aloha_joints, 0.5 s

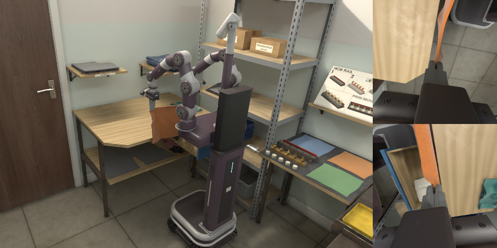R joints -20 -3 17 119 0 47 -70, 334 -92 1034, 2 0 -100, 100 0 2, 5. L joints 15 -5 17 119 1 48 -106, 338 262 1041, 3 0 -100, -100 0 -3, 3. Torso joints 685. Base. Camera -1101 1169 1744, 69 -58 -43, -62 -78 6
[0.265, -0.083, 0.290, 2.073, 0.015, 0.837, -1.846, 0.03, -0.342, -0.059, 0.294, 2.069, -0.007, 0.818, -1.224, 0.05, 0.685, 0.000, 0.000, 0.000]

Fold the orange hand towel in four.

[0.215, 0.144, 0.283, 1.875, 0.004, 0.808, -1.797, 0.00, -0.275, 0.163, 0.297, 1.867, -0.005, 0.792, -1.293, 0.07, 0.684, 0.000, 0.000, 0.000]
